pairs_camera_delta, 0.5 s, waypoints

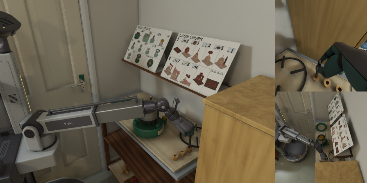R 292 227 1124, 40 66 63, 63 30 -71, 0, tips 15 38 122, 17 59 122, 7 33 81, -8 30 72, -16 31 62. Base. Camera 845, -3 -90 -43

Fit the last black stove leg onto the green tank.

position x=-3 y=-31 z=-14 thumb thumb_x=+2 thumb_y=+18 thumb_z=-8 index index_x=+2 index_y=-16 index_z=-5 middle middle_x=+0 middle_y=-2 middle_z=-8 ring ring_x=+0 ring_y=-1 ring_z=-7 little little_x=+0 little_y=+0 little_z=-5 | base forward=+0 left=+0 turn_left=+0.0
